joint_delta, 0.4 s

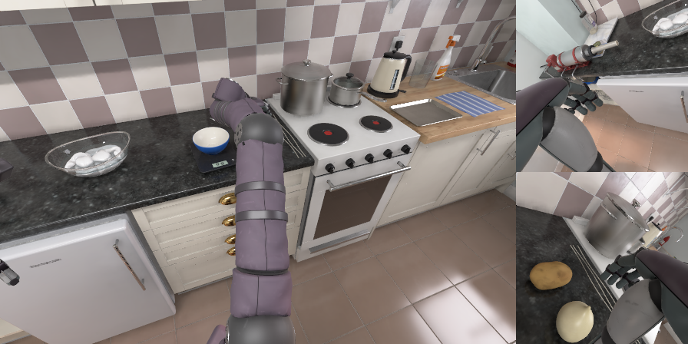R joints 58 35 14 66 -78 52 89, 418 -893 122, -4 -20 -98, -17 -96 20, 111, tips 15 -21 138, 21 105 141, 4 106 141, -12 106 136, -28 108 120. L joints -26 17 22 90 130 -67 -123, 483 -78 300, 0 0 -100, -100 0 0, 114, tips 15 24 137, 21 -109 141, 4 -109 141, -13 -110 136, -28 -111 118. Torso joints 529. Camera 8 -79 670, 32 -67 -67, -90 -43 0

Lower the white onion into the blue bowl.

R502513491501489485517474t500515501i500488500m500488500r500488500l500486501 L500501500499500499500500
